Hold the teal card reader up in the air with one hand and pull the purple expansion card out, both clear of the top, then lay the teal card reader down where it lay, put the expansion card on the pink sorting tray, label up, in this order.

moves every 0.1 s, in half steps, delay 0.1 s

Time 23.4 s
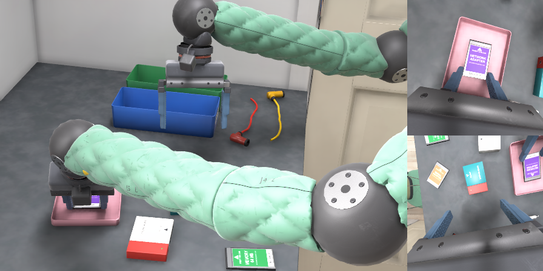C531 R502663531502597474400500493110e617643586 L453690501497589546600500507058e552611398

hold
L502492502
L502474498
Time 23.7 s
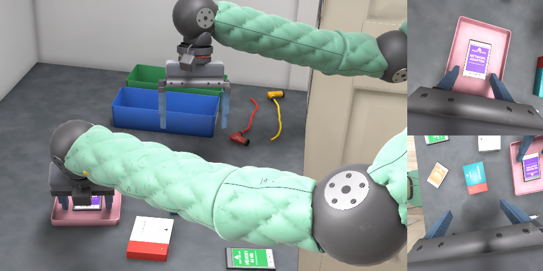C531 R502663531502597474400500493110e617643586 L453690501497589546600500507070e552611398

L504450494498500500540
L503420490
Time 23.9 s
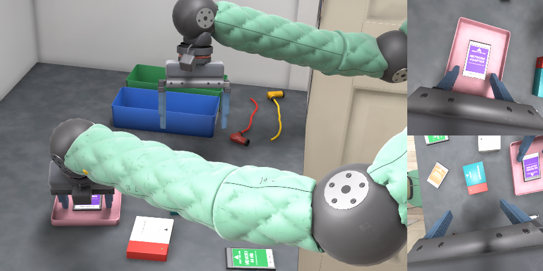C531 R502663531502597474400500493110e617643586 L453689501497589546600500507070e552611398

L503400490
L503394490
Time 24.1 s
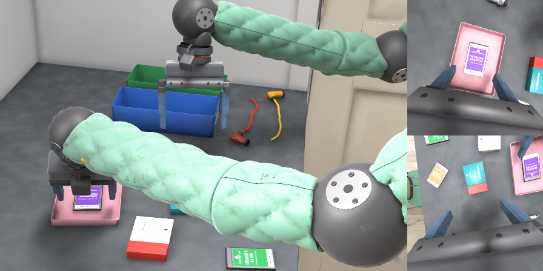C531 R502663531502597474400500493110e617643586 L453682500497589546600500507095e551608394

L503398490e485464485
L504418494
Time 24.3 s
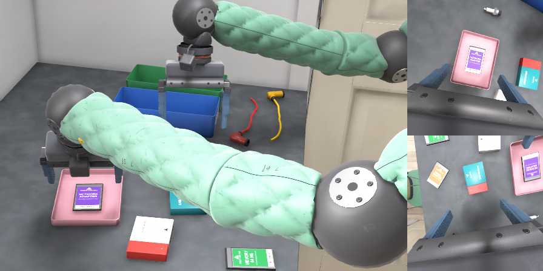C531 R502663531502597474400500493110e617643586 L453671498497589546600500507110e550605390

L504440494500500500500
L504468500
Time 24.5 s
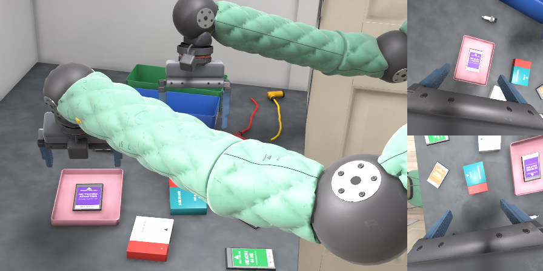C531 R502663531502597474400500493110e617643586 L453662497496589546600500507110e549601387

hold
hold
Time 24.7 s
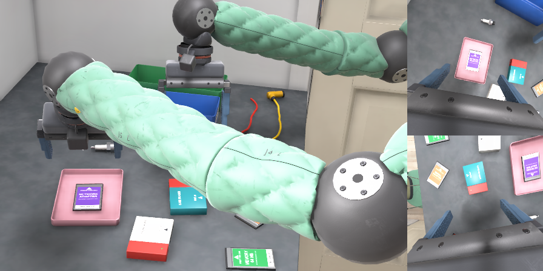C531 R502663531502597474400500493110e617643586 L453659497496589546600500507110e549600386

hold
hold
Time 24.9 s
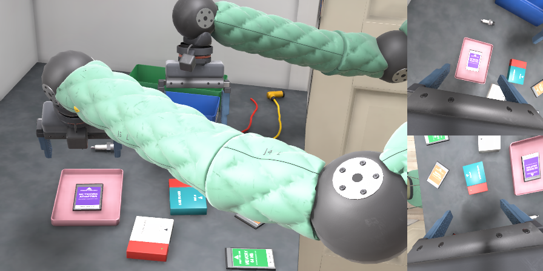C531 R502663531502597474400500493110e617643586 L453659497497589546600500507110e549600386

hold
hold
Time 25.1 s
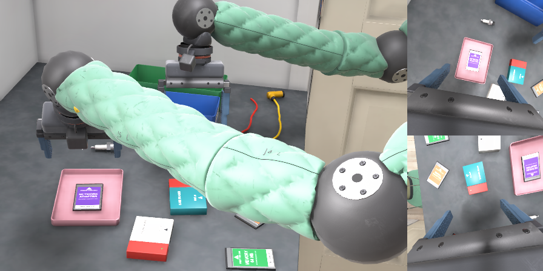C531 R502663531502597474400500493110e617643586 L453659497497589546600500507110e549600386

L502496500
hold
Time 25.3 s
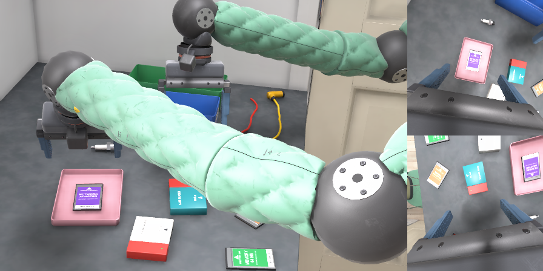C531 R502663531502597474400500493110e617643586 L453659497497589546600500507110e549600386

hold
hold
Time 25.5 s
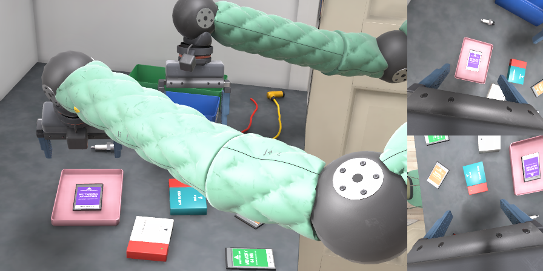C531 R502663531502597474400500493110e617643586 L453659497497589546600500507110e549600386

done
